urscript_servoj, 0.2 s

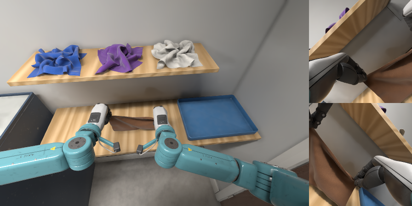R joints 30 21 -67 111 -37 -80 75, 483 -65 125, 57 -4 -82, 82 -5 57, 0, tips 14 39 125, 21 48 125, 5 48 125. L joints 55 45 -90 122 -22 -75 93, 495 139 155, 58 -4 -82, -82 5 -58, 0, tips 17 -41 125, 21 -50 125, 6 -43 123. Torso joints 377. Base. Camera 124 -9 612, 67 -8 -74, -12 -99 0
servoj([0.5225, 0.3727, -1.1752, 1.9443, -0.6483, -1.3897, 1.3152]) # right
rq_move(255) # right
set_thumb([0.014, 0.039, 0.125]) # right
set_index([0.021, 0.048, 0.125]) # right
set_middle([0.005, 0.048, 0.125]) # right
servoj([0.9635, 0.7814, -1.5641, 2.1343, -0.3818, -1.3031, 1.6273]) # left
rq_move(255) # left
set_thumb([0.017, -0.041, 0.125]) # left
set_index([0.021, -0.050, 0.125]) # left
set_middle([0.006, -0.043, 0.123]) # left
set_torso([0.377])
set_base([0.000, 0.000, 0.0000])

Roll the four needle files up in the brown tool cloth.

servoj([0.5597, 0.3762, -1.1760, 1.9180, -0.6136, -1.3678, 1.3215]) # right
set_thumb([0.019, 0.068, 0.112]) # right
set_index([0.018, 0.029, 0.115]) # right
set_middle([0.005, 0.041, 0.120]) # right
servoj([0.9929, 0.7649, -1.5591, 2.0979, -0.3492, -1.2894, 1.6261]) # left
set_thumb([0.019, -0.069, 0.112]) # left
set_index([0.018, -0.030, 0.115]) # left
set_middle([0.005, -0.038, 0.120]) # left
set_base([0.000, 0.000, 0.0001])
